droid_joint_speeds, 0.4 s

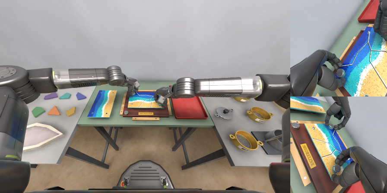R joints 100 43 -110 119 56 -51 58, 447 -91 68, -1 0 -100, 85 52 -1, 31, tips 15 24 125, 24 70 125, 7 70 126, -10 41 65, -21 39 59. L joints 97 34 -106 100 62 -50 52, 534 77 69, 0 1 -100, -90 44 0, 31, tips 15 -24 125, 23 -70 125, 6 -70 125, -10 -41 65, -21 -40 58. Torso joints 298. Base. Head 0 46. Camera 91 -1 527, 66 0 -75, 0 -100 0

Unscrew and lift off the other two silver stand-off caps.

[-0.12, -0.34, 0.16, 0.04, -0.22, -1.05, 1.38, 0.68, 0.000, 0.000, 0.000, 0.000, 0.000, 0.000, 0.000, 0.000, 0.000, 0.000, 0.000, 0.000, 0.000, 0.000, 0.000, -0.12, 0.04, 0.15, -0.43, 1.39, 0.24, -2.40, 0.68, 0.000, 0.000, 0.000, 0.000, 0.000, 0.000, 0.000, 0.000, 0.000, 0.000, 0.000, 0.000, 0.000, 0.000, 0.003, 0.000, 0.000, 0.000, 0.000, 0.00, 0.00]
